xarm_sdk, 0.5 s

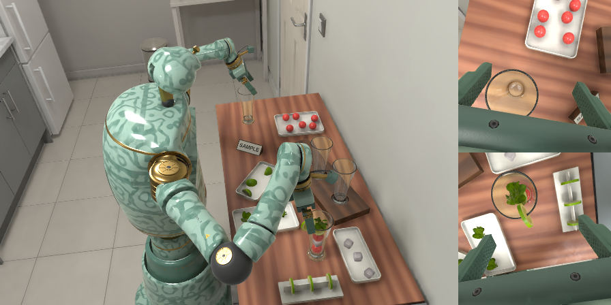R 440 -316 238, 19 1 -98, 0 -100 -1, 110. L 394 460 205, 51 -1 -86, -1 -100 0, 108. Base. Camera 228 -1043 1083, 2 77 -64, 99 -9 -8
right.set_servo_cartesian([440.0, -316.0, 238.3, -179.5, -10.7, -0.2])
right.set_gripper_position(850)
left.set_servo_cartesian([394.2, 460.5, 205.5, 179.9, -30.7, -0.8])
left.set_gripper_position(835)
base.move(0.0, 0.0, 0.0)

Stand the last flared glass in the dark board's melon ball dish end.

right.set_servo_cartesian([440.8, -316.3, 238.3, -179.5, -10.6, -0.2])
left.set_servo_cartesian([388.6, 478.7, 193.7, 180.1, -30.5, -0.7])
